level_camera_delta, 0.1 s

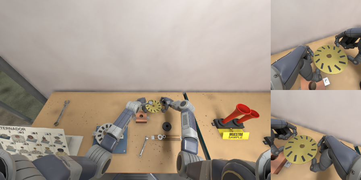R 196 734 443, -44 90 -1, -2 0 100, 29, tips 15 16 107, 16 78 107, 7 43 74, -10 40 66, -21 39 59. L 86 736 441, 44 90 0, 1 0 -100, 29, tips 16 -16 107, 16 -78 108, 7 -43 74, -10 -40 66, -22 -39 60. Base. Head 0 50. Camera 810, 0 77 64, 100 0 0

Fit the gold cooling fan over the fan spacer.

R497500500500500500501t505499499i500500501m500500500r500500500l500500500 L504499500500500500499t503501499i500502500m500500500r500500499l500500500 B497505500
